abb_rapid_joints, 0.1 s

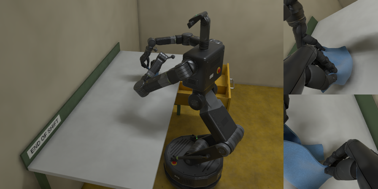R joints 86 23 -87 70 92 -66 -20, 564 -71 925, -9 -21 -97, 41 88 -23, 0, tips 15 41 125, 24 53 126, 4 53 126, -13 47 122, -28 49 109. L joints 57 21 -64 122 29 -88 50, 417 -32 954, 13 -7 -99, -85 50 -15, 0, tips 14 -38 124, 22 -52 126, 3 -51 125, -13 -47 122, -28 -49 109. Torso joints 302. Base. Camera -687 1401 1932, 56 -62 -56, -76 -65 -5
T_ROB_R: MoveAbsJ [85.6,23.2,-86.7,69.8,91.7,-66.1,-20.3], vmax, fine, tool0;
T_ROB_R: g_MoveTo 0.0;
T_ROB_R: Set_thumb [14.8,40.9,125.4];
T_ROB_R: Set_index [24.3,52.5,126.4];
T_ROB_R: Set_middle [4.5,52.6,125.8];
T_ROB_R: Set_ring [-12.9,47.0,121.8];
T_ROB_R: Set_little [-28.0,48.9,109.2];
T_ROB_L: MoveAbsJ [56.6,20.9,-64.0,122.0,28.6,-87.6,49.6], vmax, fine, tool0;
T_ROB_L: g_MoveTo 0.0;
T_ROB_L: Set_thumb [14.4,-37.6,124.0];
T_ROB_L: Set_index [21.6,-51.8,126.0];
T_ROB_L: Set_middle [3.1,-51.4,124.9];
T_ROB_L: Set_ring [-12.6,-47.4,121.9];
T_ROB_L: Set_little [-28.0,-48.5,108.9];
Set_torso [302.0];
Set_base [0.0,0.0,0.0];

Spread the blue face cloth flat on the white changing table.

T_ROB_R: MoveAbsJ [86.2,29.8,-82.5,74.4,92.6,-62.8,-18.4], vmax, fine, tool0;
T_ROB_R: Set_thumb [17.6,66.0,115.1];
T_ROB_R: Set_index [20.0,37.3,120.3];
T_ROB_R: Set_middle [4.8,45.2,122.1];
T_ROB_R: Set_little [-27.9,48.9,109.1];
T_ROB_L: MoveAbsJ [59.7,20.2,-61.1,119.6,31.1,-88.8,49.0], vmax, fine, tool0;
T_ROB_L: Set_thumb [17.8,-58.8,115.6];
T_ROB_L: Set_index [20.0,-38.2,120.3];
T_ROB_L: Set_middle [4.1,-45.4,121.8];
T_ROB_L: Set_ring [-12.6,-47.8,121.8];
Set_base [0.0,-0.1,0.0];
